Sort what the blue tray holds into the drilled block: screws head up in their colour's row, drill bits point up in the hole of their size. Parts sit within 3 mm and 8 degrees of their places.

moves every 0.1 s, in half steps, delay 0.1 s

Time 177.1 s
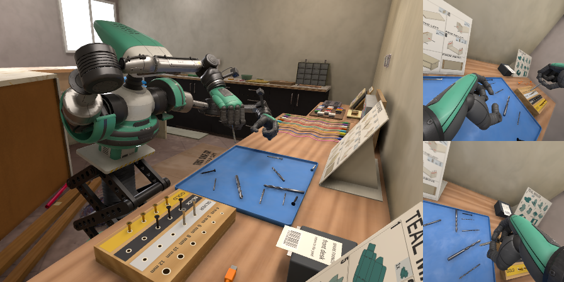C519 R517556440509600497558493419000t518536606i519552608m507544569r490541561l478540556e433511409 L548571488439541432427504569011t517472607i518434608m506457574r490460566l479461559e503570599

R436508367494506505500t500503499i501496497m500500499r500501499l500500499e410526435 L537526538536502469500
R435518369495504507500t500504499m500500498e409534443 L534528537538500468500
R436524371495504507500r500501498l500500498e411538451 L533528535538498468500
R436532371495506507500t500504499e411546455 L531528536539496470500
R436536371494506505500l501500499e415548464 L531528536537494471500
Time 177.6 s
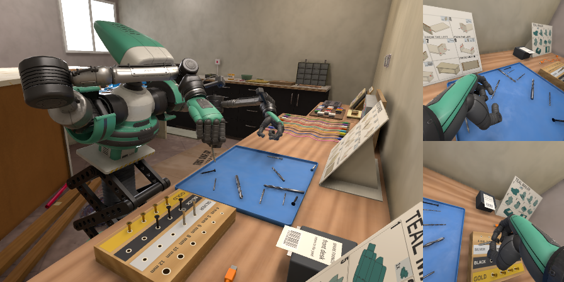C519 R501560407504600493555492417000t518536607i519552608m507544567r490542560l478541554e410519393 L557580498454574451428502570011t517472607i518434608m506457574r490460566l479461559e505565598

R438540375494506505500e419552471 L531528536538490472500
R439544378494504505500e422552478 L530528534538488472500
R445542389494504505500e433546486 L530528534538486472500
R453538405496504504500 L532528533538486472500
R465534430497504504500 L530532534536484473500
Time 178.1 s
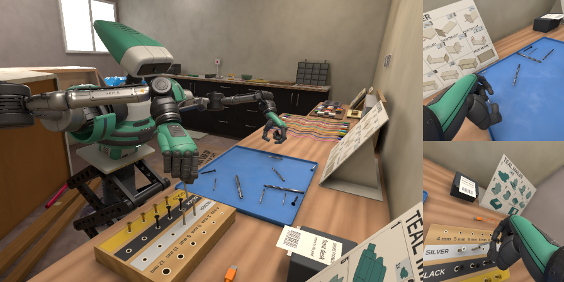C519 R486570377499599488552491415000t517536607i519552608m507544567r490542559l479541554e390531387 L566588508478594475422498562011t517472607i518434608m506457574r490460566l479461559e505562599

R478528455 L529528530532482475500
R489524479498500501500 L525524528529484477500
R496520493t501503499 L520520522522486482500
R499518498498500501500i501497498r500500501l500500501 L514514515516490488500
R500514500m500500501 L506508508510494493500
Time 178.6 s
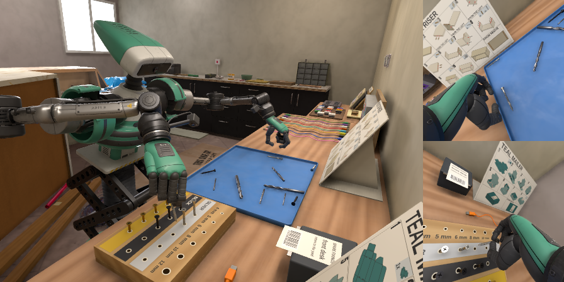C519 R482577368498599487551490415000t518536607i519552608m507544567r490542559l479541554e384537386 L574594515498600497414500551011t517472607i518434608m506457574r490460566l479461559e506562598

R500508500 L502504504
hold
R498500501
hold
hold
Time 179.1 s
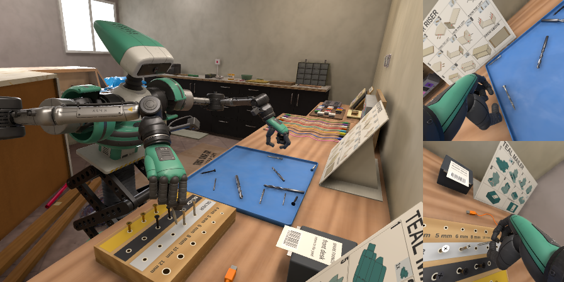C519 R482579368497599487551490414000t518536607i520552608m507544568r490542560l478541554e385537386 L574595516500600500413500549011t517472607i518434608m506457574r490460566l479461559e506562598

hold
R503502505495500507500 L498504496t500499500i500501500
R504508509488500517500 L496510493t500497499i500503499m500500499r500500499l500500499
R505514511485500523500 L495522489t500498500i500502500m500500501r500500501l501500500
R504518509485500523500 L494532487t500499499i500502499m500499500r500501500
R502518504490500516500 L494538487t500497499i500503499m500500498r500500498l500500498
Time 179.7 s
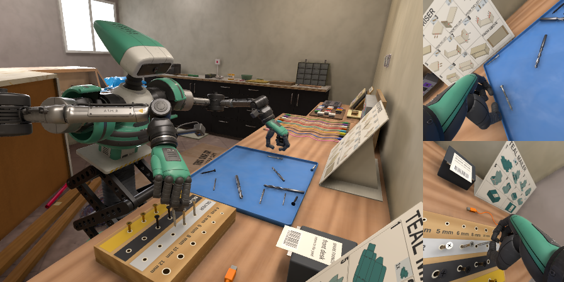C519 R482581369486597480552490415000t518536607i520552608m507544568r490542560l478541554e389535386 L574598515500600500413500549008t518470606i518436608m506457574r490460566l479461559e506563598

R499514498 L496536491t500501500i500501500m500500501r501500500l500500501
R497512495 L498530496t500499500i500502500m500500499r500500499l500500499
R497512495 L497522499t500500501i500499501m500500502r500500501l500500501
R498514496 L497512499
R500516500 L498504496r500500501l500500501
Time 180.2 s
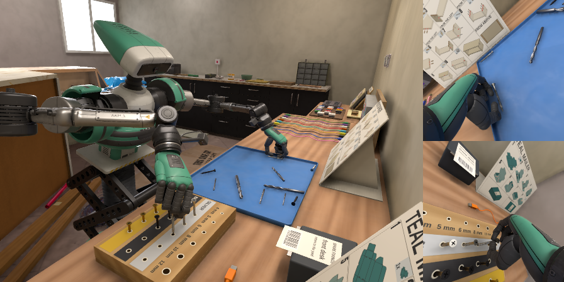C519 R482584369481595477552490416000t518536607i520552608m507544568r490542560l478541554e393535386 L573606513500600500413500549006t517469606i518438607m506457574r490460565l479461559e506565597

L496504491
L494504487
R500500500 L491504487
L491504487i499499501
L491504487t500501500
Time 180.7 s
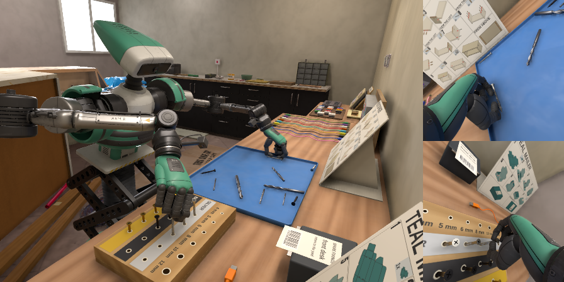C519 R482586369481595477552490416000t518536607i520552608m507544568r490542560l478541554e393536385 L572606511500600499413501549006t517469606i518438607m506457574r490460566l478461560e506565596

L491504487i499498501
L493504490
L494504492
Li499499502
hold
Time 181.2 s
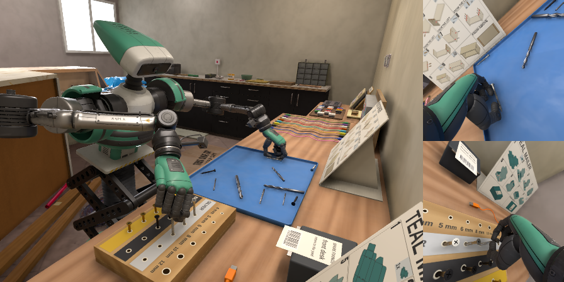C519 R482586369481595477552490416000t518536607i520552608m507544568r490542560l478541554e393536385 L570606508501600499413501549007t517469606i518437607m506457574r490460566l478461560e507566595

hold
hold
R500504500e501494502
R500510500
R500518500 Li499498502
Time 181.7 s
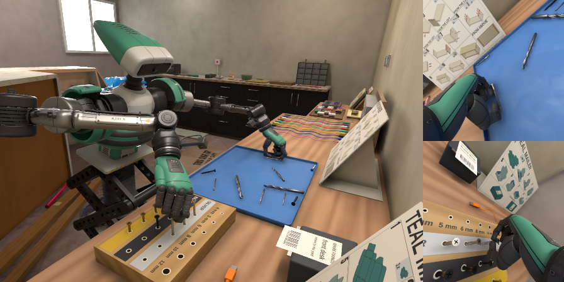C519 R481587369481595477552490415000t518536607i520552608m507544568r490542560l478541554e393535385 L570606508501600499413501549007t517469606i518437608m506457574r490460566l478461560e507566595

R500524500
R500524500
R500516500
R500508500t501504498i500497499
hold
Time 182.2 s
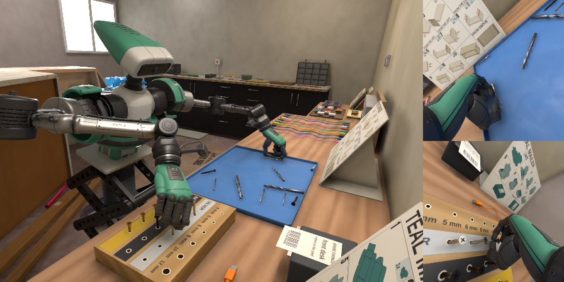C519 R482591369482595477553489416000t518536607i520552608m507544568r490542560l478541554e393536385 L570605508501600499413501549007t517469606i518437608m506457574r490460566l478461560e507566595

R500504500
hold
hold
Rt500501499i500498499 L500500500
Rt500499500i500499500 L500494500
